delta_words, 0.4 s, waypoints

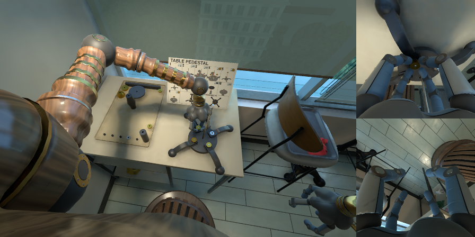R 555 767 31, 0 100 0, -95 0 31, 80, tips 0 -50 179, 50 0 179, 0 50 179, -50 0 179. L 118 771 445, 8 98 -19, 69 8 72, 30, tips 0 24 178, 25 -1 178, -2 -25 179, -24 1 178. Base. Camera 1700, 0 84 55, 100 0 0

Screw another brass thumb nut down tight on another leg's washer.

R left 1 close 1t500500500i500500500m500500500r500500500 L left 2 up 10 away 3 tipnear 9 ccw 34 tipleft 6 open 2t500501501i500501500m501499500r499499500 B500500500
